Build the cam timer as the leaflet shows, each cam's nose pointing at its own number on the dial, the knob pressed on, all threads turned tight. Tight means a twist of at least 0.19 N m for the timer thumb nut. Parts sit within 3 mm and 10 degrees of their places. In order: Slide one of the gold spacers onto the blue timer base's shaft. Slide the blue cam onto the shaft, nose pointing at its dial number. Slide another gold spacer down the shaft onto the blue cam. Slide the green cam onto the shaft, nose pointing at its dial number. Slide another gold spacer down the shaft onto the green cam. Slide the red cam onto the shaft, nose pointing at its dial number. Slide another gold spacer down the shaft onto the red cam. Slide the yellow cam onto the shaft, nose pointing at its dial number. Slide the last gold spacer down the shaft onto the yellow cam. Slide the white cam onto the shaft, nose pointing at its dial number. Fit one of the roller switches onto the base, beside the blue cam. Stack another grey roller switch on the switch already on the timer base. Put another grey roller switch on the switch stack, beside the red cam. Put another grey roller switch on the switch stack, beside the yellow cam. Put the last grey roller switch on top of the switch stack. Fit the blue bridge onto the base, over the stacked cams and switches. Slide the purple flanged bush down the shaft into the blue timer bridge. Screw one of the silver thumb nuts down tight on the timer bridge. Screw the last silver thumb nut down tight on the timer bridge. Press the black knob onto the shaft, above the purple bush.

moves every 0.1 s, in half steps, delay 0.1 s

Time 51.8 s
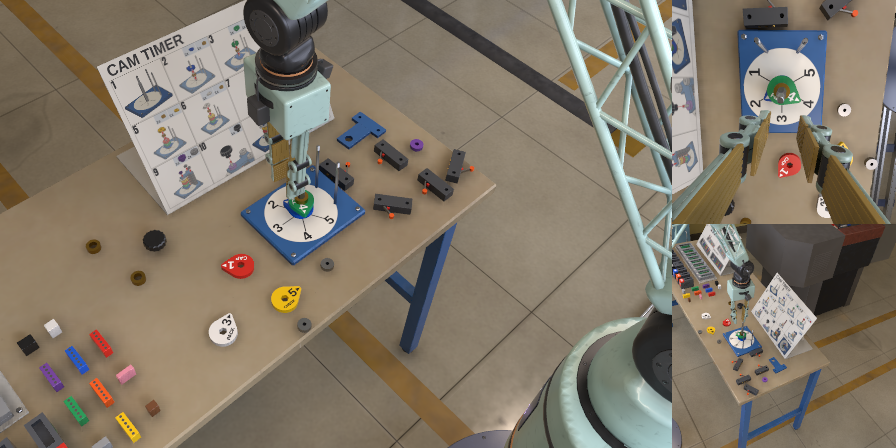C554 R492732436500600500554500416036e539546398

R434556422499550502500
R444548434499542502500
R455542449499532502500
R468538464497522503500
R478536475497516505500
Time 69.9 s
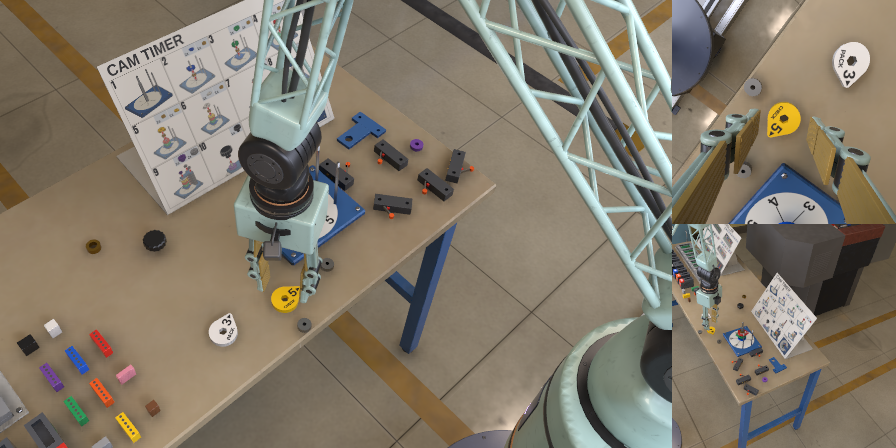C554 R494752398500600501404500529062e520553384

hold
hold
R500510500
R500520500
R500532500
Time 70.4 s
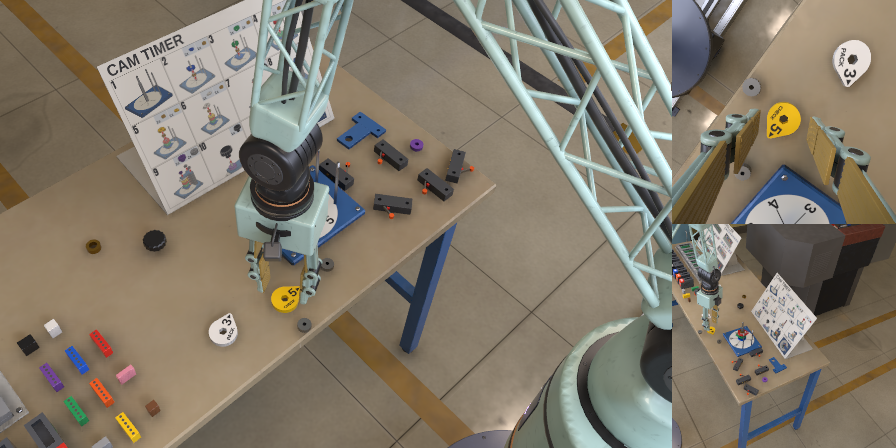C554 R494753398500600500404500529062e519554385

R500536500
R500532500
R500520500
R500508500
hold
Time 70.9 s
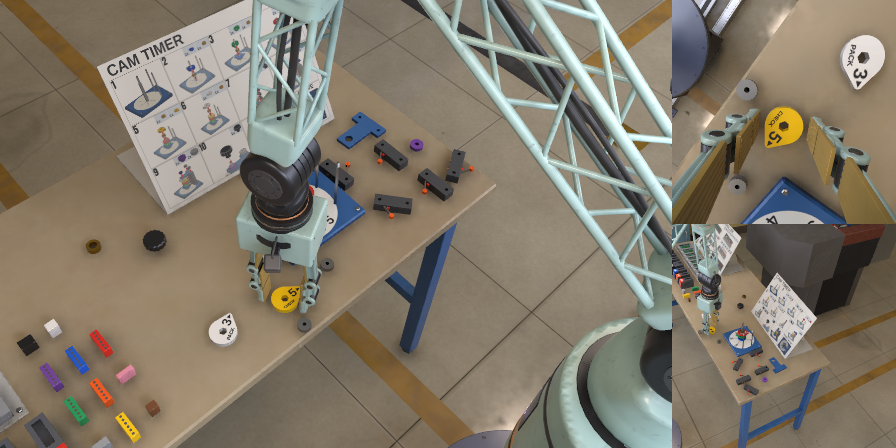C554 R494761398500600500404500529062e514561388

hold
R500500500500500500474
hold
hold
hold
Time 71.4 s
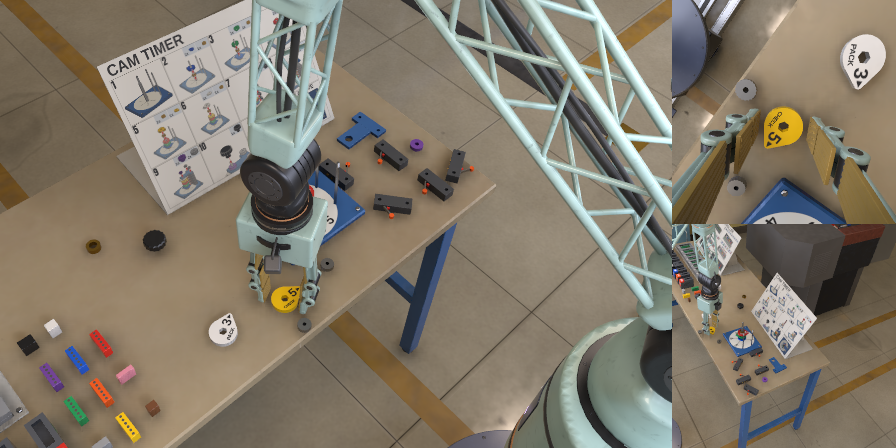C554 R494761398500600500404500529059e514561388

hold
hold
hold
hold
R500484500
R501464504500502500500
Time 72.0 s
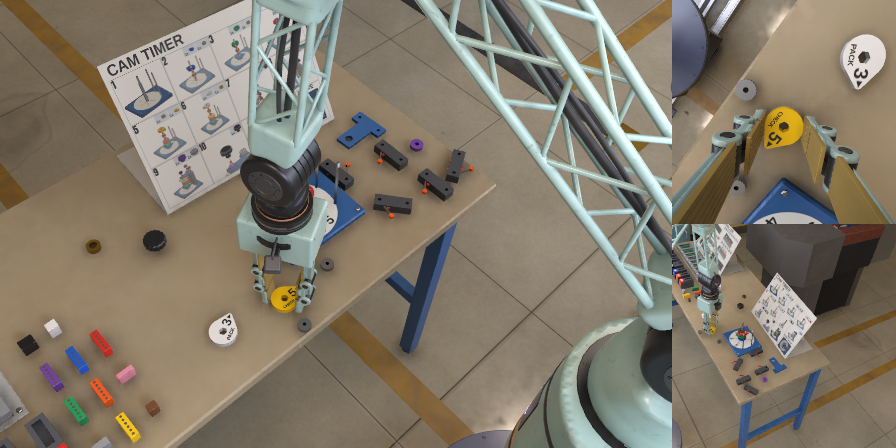C554 R494761398500600500404500529046e514561388

R503436518500512500500
R506420540500524500500
R510412566498540499500
R511416589499554498500
R510422601499562498500
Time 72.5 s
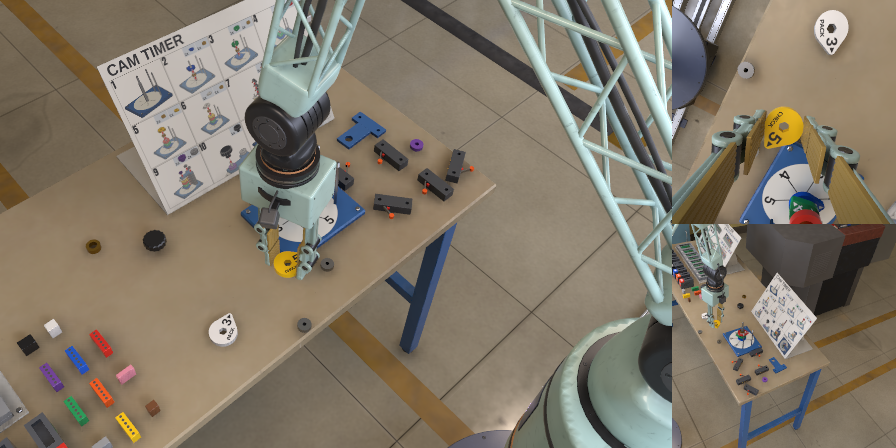C554 R495743408499600500413499549046e528548387

R513424605501564498500
R513428603501562498500
R514432598503560497500
R512442586503552497500
R510456572504544499500
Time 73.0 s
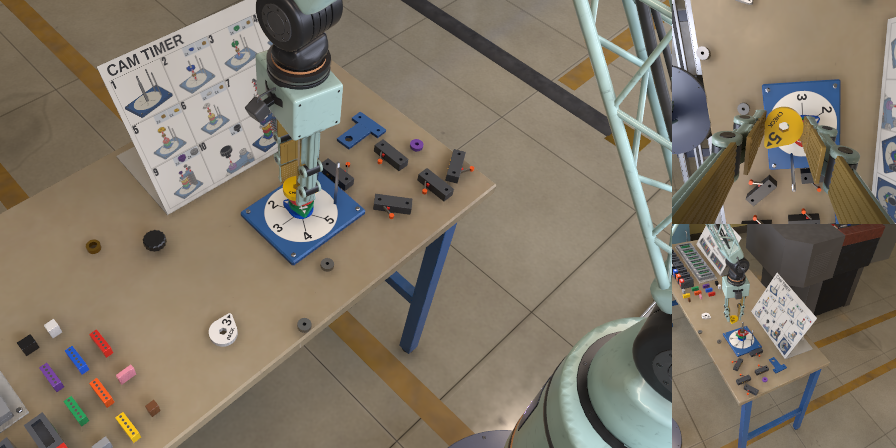C554 R498723434499600498453501588046e546540394

R505480557504534499500
R502498541504524499500
R503516522504514499500
R502522508
R501516502502500499500
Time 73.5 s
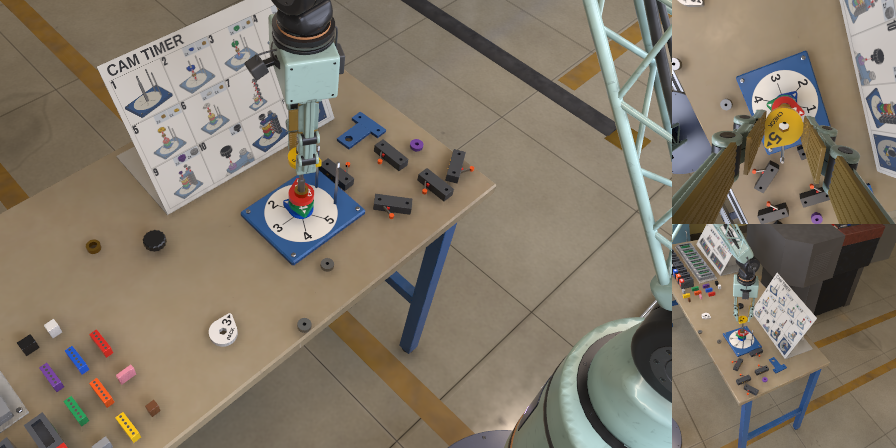C554 R500721445500600499475501597046e550540399

hold
hold
R500506500
R500514500
R500520500
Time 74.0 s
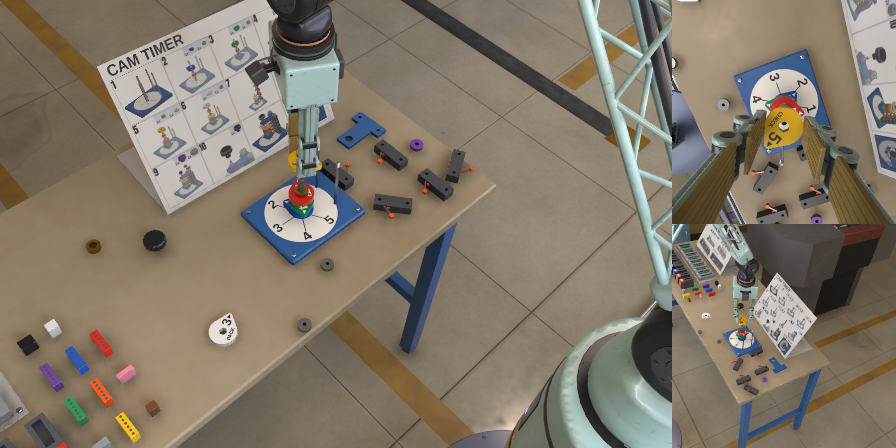C554 R500723445500600500474500597046e549541400

R500524500
R500542500
R500562500
R500564500
R500552500
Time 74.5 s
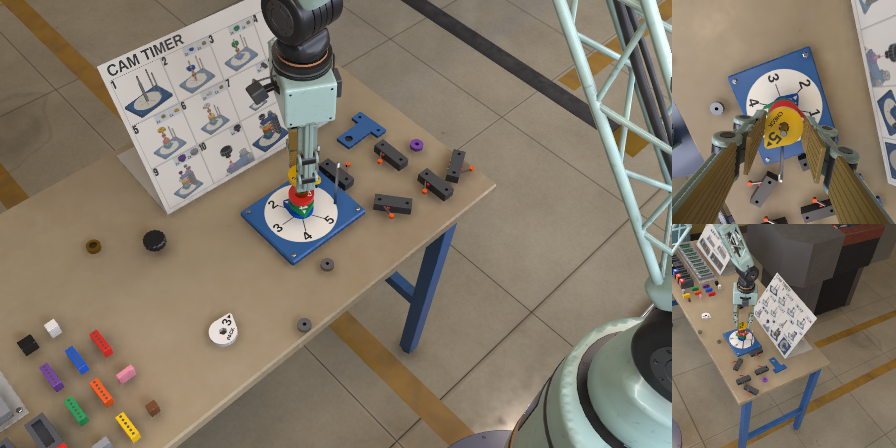C554 R500734445501600499474501597046e544546404

R500532500
R500518500
R499506498
hold
R500500500
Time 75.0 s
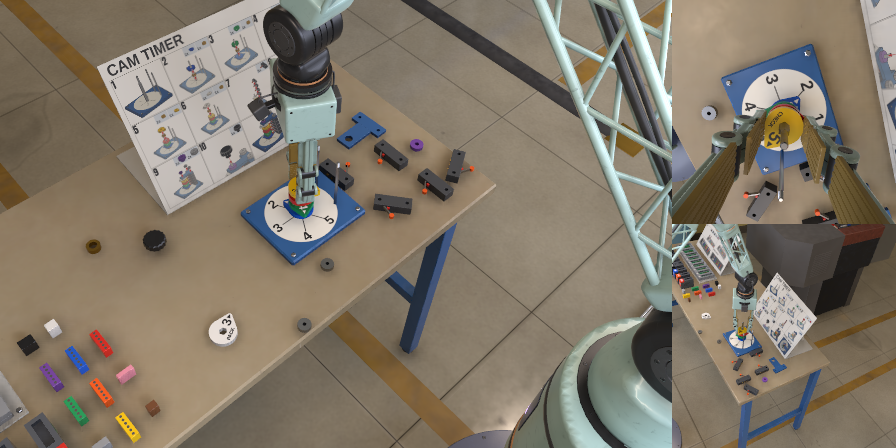C554 R500741445500600500474500597046e540551408

hold
R500500500500500500511
hold
hold
hold
hold
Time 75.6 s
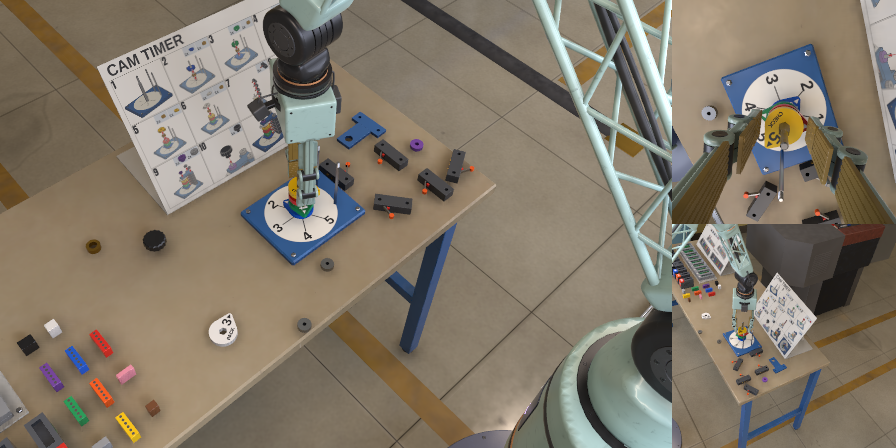C554 R500741445500600500474500597058e539551408

hold
R500484500
R500466500
R500446500
R496442499
R474454496
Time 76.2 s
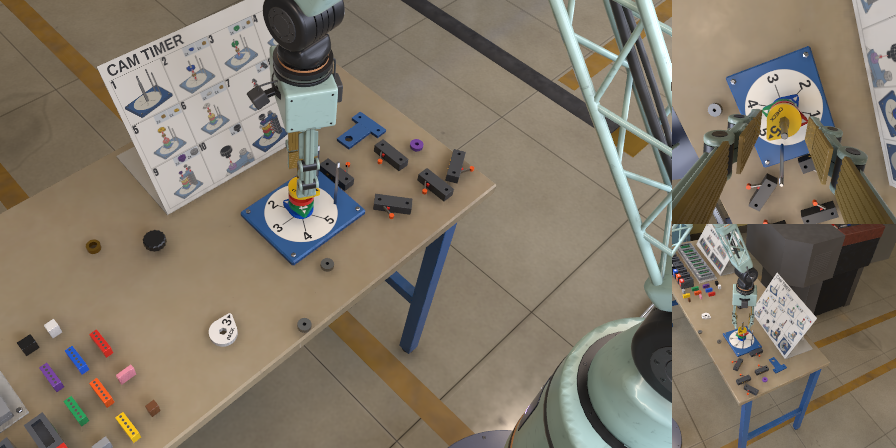C554 R500733445500600500474500597058e543547405

R448476489500500500482
R413502481499498498500
R388516476
R375526474498498501500
R374530472499496502500
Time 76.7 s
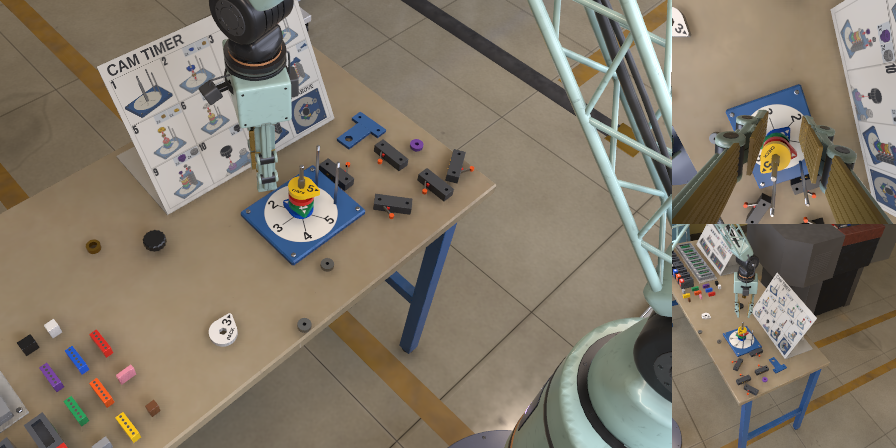C554 R480730441501600500473500596040e536548399

R376530471
R372532472501496504500
R374530472
R374530472
R373532474500498506500
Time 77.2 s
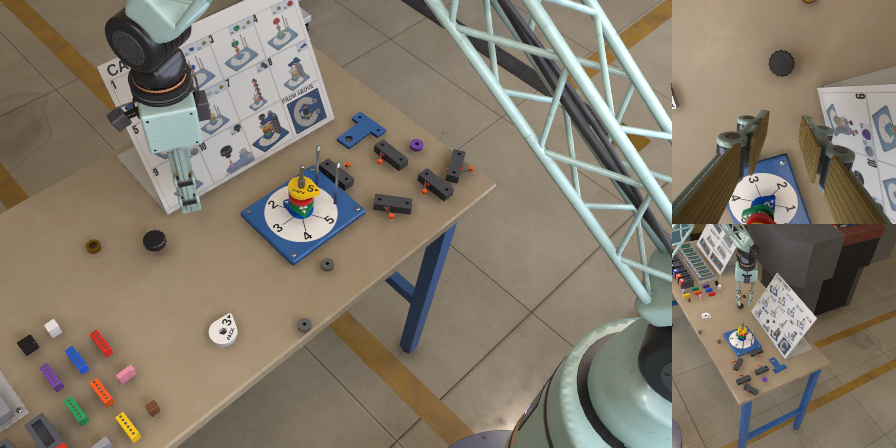C554 R447737433502600500471501596040e515563395

R373532474500496506500
R377530473
R385530475502498506500
R404528479502496506500
R424526484
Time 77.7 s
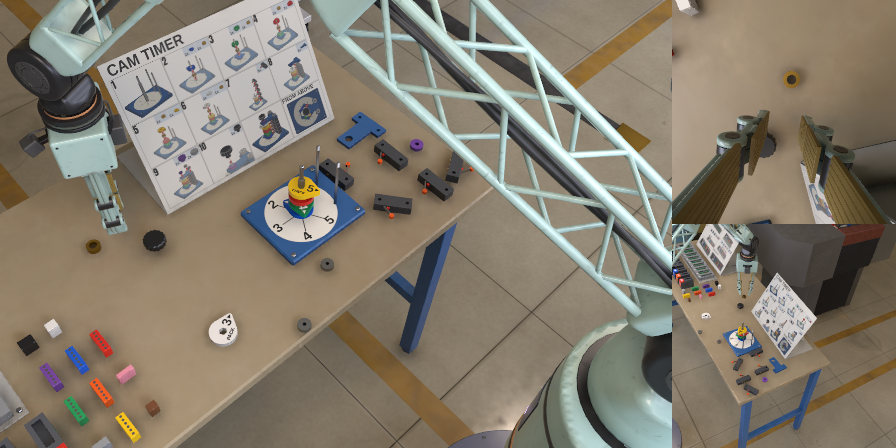C554 R416745426502600500469501595040e497581390

R446524489
R465526494
R482528497
R494526500499500504500
R500516500
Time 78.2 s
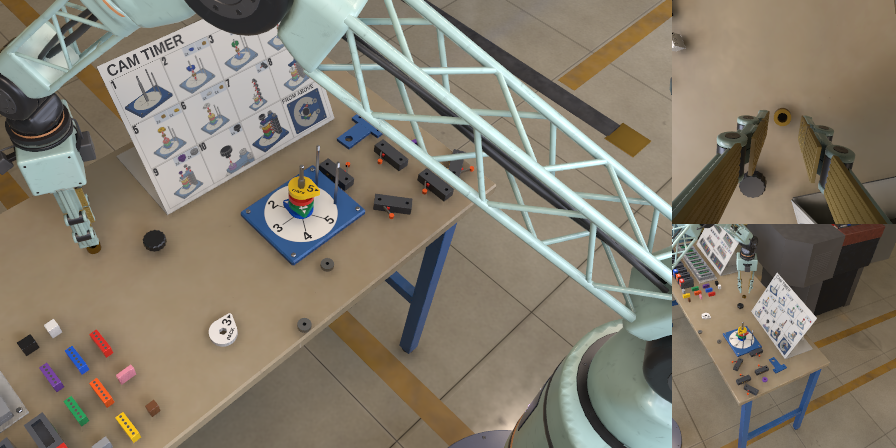C554 R405751424501600500468500595040e489592389

hold
hold
hold
R502512499
R502522499
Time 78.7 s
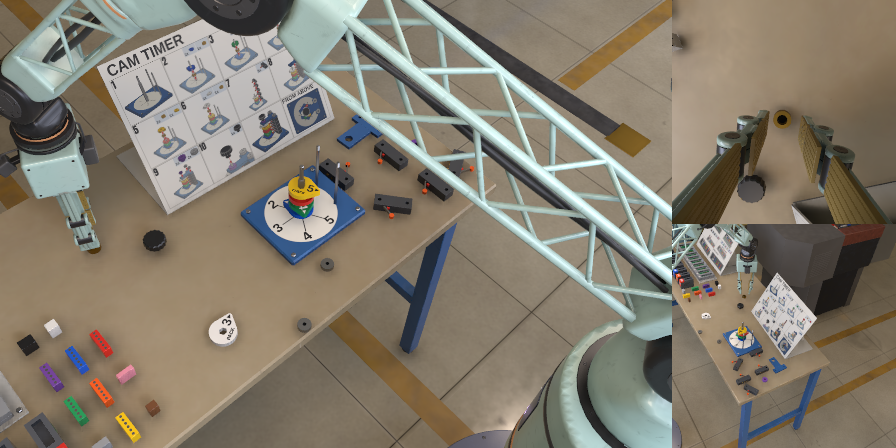C554 R405753424500600500468500595040e489592389

R502534499
R502536499
R501528498
R499520498
R500510500
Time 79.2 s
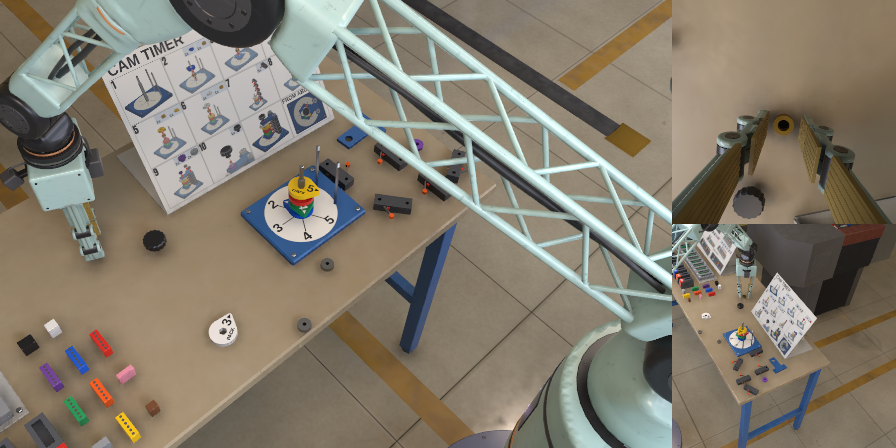C554 R405761423500600500468500595040e486597390

hold
hold
R500498500500500500474
R500500500
hold
hold
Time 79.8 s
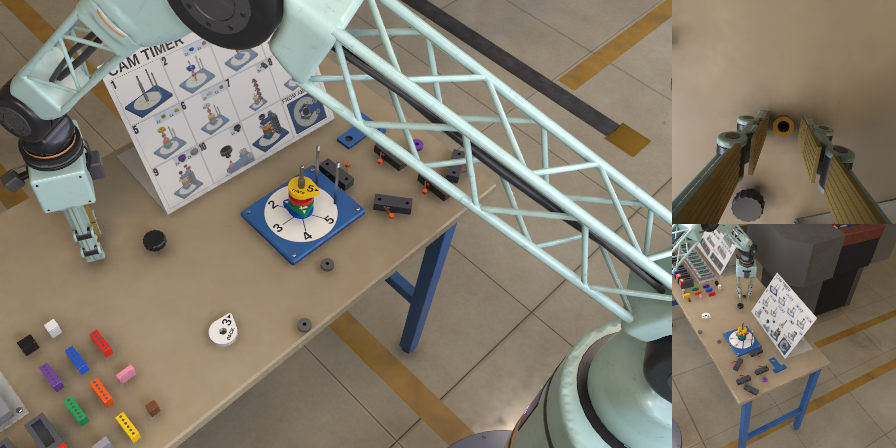C554 R405761424500600500468500595040e486598390

hold
hold
hold
hold
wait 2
R500486500
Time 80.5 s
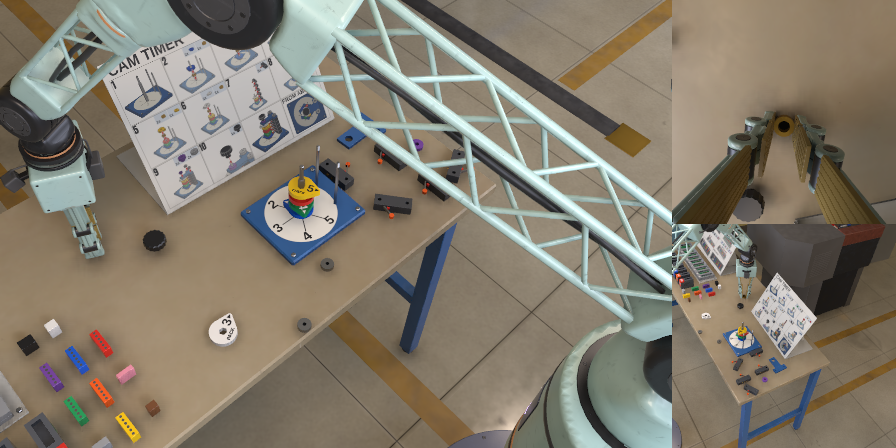C554 R405761424500600500468500595024e486598390

R506470500
R531452507500498500500
R560446513
R590442520498496501500
R608446525499496498500
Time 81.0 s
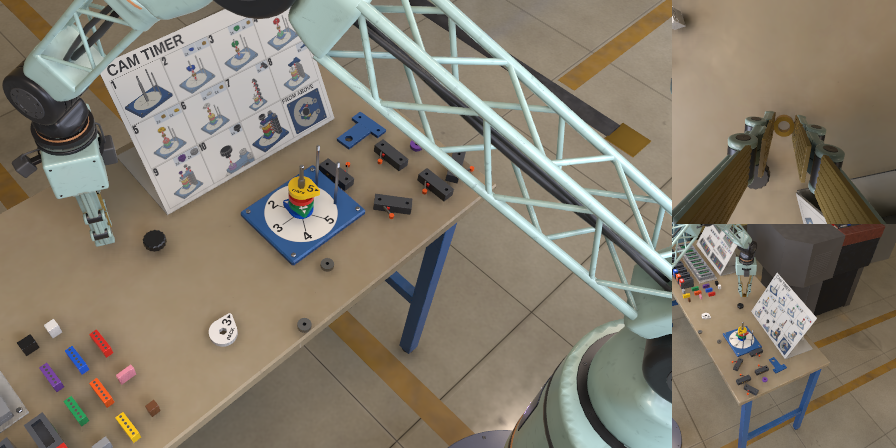C554 R414751425499600501467499594024e492588390

R617452527499496496500
R619454526498496494500
R621454526498496492500
R621454526498496492500
R620454528498496494500
